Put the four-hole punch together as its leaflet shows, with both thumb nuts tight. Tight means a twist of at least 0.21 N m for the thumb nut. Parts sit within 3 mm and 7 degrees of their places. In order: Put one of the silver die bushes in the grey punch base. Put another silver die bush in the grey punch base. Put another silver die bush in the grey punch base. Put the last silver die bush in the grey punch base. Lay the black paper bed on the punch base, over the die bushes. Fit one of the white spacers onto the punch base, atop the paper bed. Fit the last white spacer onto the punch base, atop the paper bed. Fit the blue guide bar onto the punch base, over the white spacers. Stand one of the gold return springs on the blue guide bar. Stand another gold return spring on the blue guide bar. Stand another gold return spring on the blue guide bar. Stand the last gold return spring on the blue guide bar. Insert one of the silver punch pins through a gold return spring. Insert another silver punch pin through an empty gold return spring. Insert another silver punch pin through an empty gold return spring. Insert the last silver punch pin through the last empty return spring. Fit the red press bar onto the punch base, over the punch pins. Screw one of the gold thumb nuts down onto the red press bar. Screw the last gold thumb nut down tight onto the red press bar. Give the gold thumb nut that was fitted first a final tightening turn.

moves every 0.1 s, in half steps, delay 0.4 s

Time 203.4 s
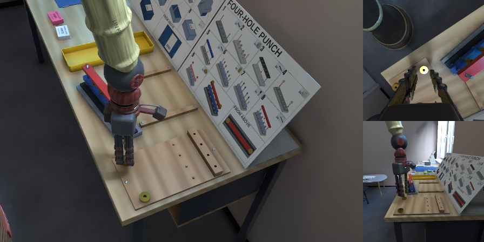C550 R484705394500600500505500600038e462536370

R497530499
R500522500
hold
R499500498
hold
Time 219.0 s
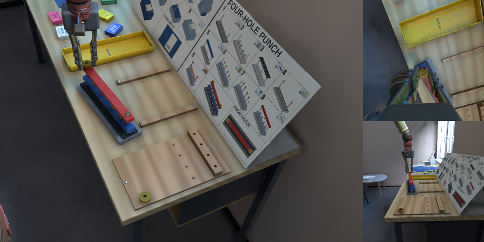C550 R449691464500600500600500499025e429540399

R500496496500608500500
R500496496500610500500
R500496496501610502500
R500496496501608502500
R500496496500608500500
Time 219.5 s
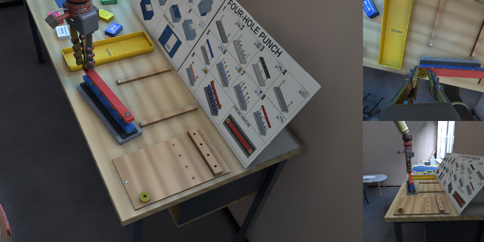C550 R449691463500600500552500415025e429540399

R498496497500608500500
R498496497500608500500
R498496497500608500500
R499496498500610500500
R501496497500606500515
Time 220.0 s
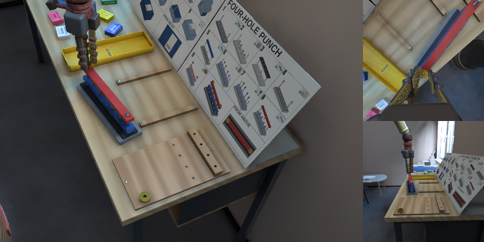C550 R449691463500600500456500410025e429540399

R501496497500586500512
R501496497500562500500
R501496497500534500500
hold
hold
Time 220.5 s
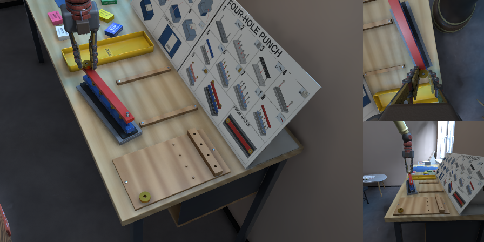C550 R449691463500600500401500483025e429540399

hold
hold
hold
hold
R498496497500478500500
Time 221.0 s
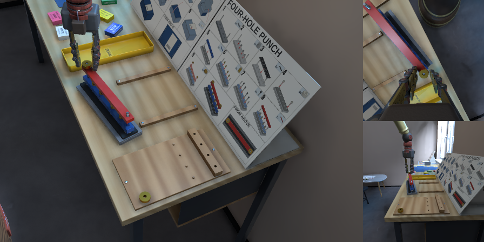C550 R449691463500600500400500498037e429540399

R498496497500452500500
R498496497500424500500
R500496496500404500500
R501496497500394500500
R501496497502392499500
R501496497502392499500
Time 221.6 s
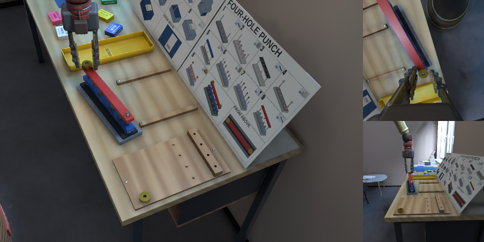C550 R449691463500600500406500466037e429540399

R500496496500392500500
R499496498500390500500
R499496498500390500500
R501496497500392500500
R501496497500392500500
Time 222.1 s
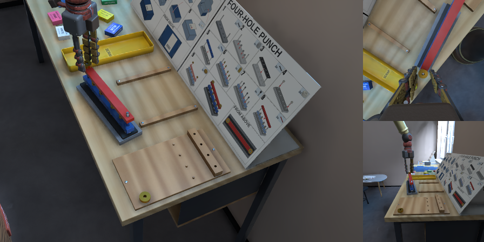C550 R449691463500600500477500403037e429540399

R501496497500392500500
R499496498500392500500
R498496497500392500500
R498496497502392499500
R501496497502392499500
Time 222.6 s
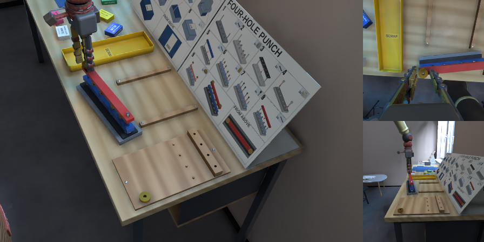C550 R449691463500600500577500437037e429540399

R501494497500392500500
R499496498500392500500
R499496498500392500500
R498496497500390500500
R498496497502390499500
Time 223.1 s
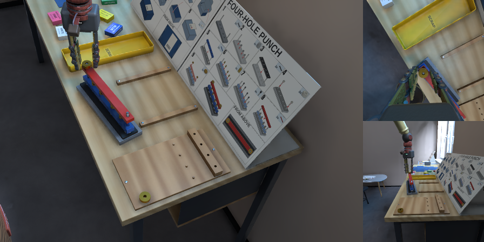C550 R449691463499600500598501522037e429540399

R498496497502392499500
R498496497500392500500
R499496498500392500500
R501496497502392499500
R501496497502392499500
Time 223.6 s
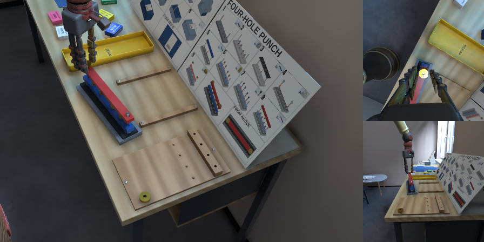C550 R449691463500600500533500594037e429540399

R498496497500396500481
R498496497500414500500
R498496497500442500500
R500496496500490500500
R501496497500534500500
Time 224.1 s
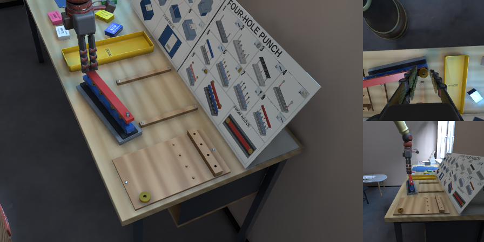C550 R449691463500600500439500579037e429540399

R501496497500572500500
R499496498500598500500
R500496496500608500500
R500496496500608500500
R500496496500608500500
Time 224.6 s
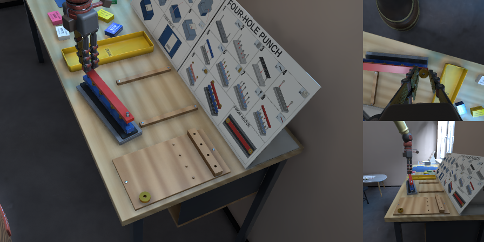C550 R449691464500600500441500581026e429541399

R500496496500610500490
R500496496500610500500
R500496496500608500500
R500496496500608500500
R500496496500608500500
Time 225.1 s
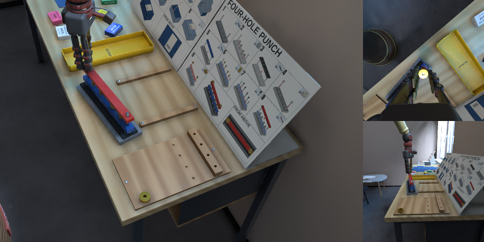C550 R449691464500600500537500593025e429540399

R499496494500608500500
R499496494500608500500
R499496494500610500500
R499496494500610500500
R499496494500608500500
